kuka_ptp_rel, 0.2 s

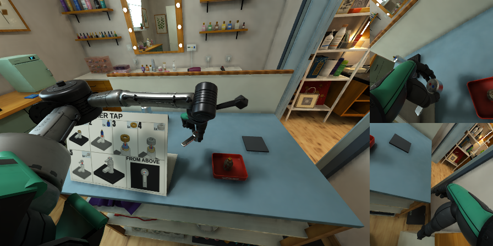R joints -4 29 24 146 37 -102 12, 380 -310 121, -1 -1 -100, 100 -1 -1, 96, tips 15 -12 123, 21 106 124, 4 106 125, -13 107 122, -28 104 102. L joints 99 50 -88 127 58 -106 109, 468 166 169, 1 0 -100, -79 -61 -1, 32, tips 15 -22 124, 24 -69 125, 6 -69 125, -10 -42 56, -22 -42 51. Torso joints 272. Base. Head 27 32. Camera 149 40 490, 69 39 -61, 45 -89 -5

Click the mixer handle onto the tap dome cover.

R: PTP_REL {A1 -0.12, A2 -0.08, A3 0.24, A4 0.03, A5 0.12, A6 0.04, A7 -0.13}
L: PTP_REL {A1 -0.03, A2 1.66, A3 0.51, A4 -6.49, A5 -0.95, A6 2.07, A7 -4.50}
L: GRIP(17.4)
